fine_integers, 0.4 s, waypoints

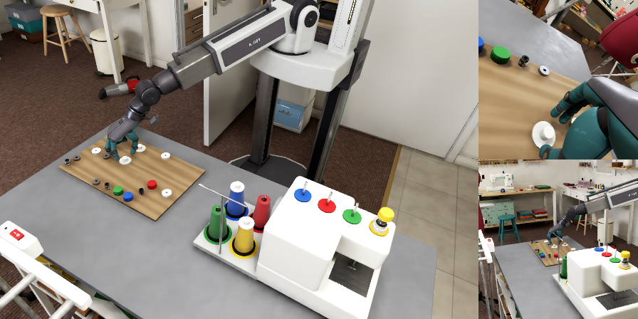R 667 -262 41, 1 -1 -100, 92 -39 1, 39, tips 15 20 122, 24 74 123, 6 74 123, -8 31 78, -19 32 70. Base. Camera 1201 523 798, -65 -39 -65, -56 82 6
66722,-26176,4110,26141,17248,33,3893,1528,2007,12180,2377,7383,12307,644,7418,12282,-837,3111,7792,-1862,3223,7048,0,0,0

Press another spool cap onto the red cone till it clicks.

66757,-26187,2632,26141,17249,34,3147,1528,2407,12180,2374,7071,12306,642,7032,12279,-937,3111,7792,-1818,3223,7043,-4,-4,-1
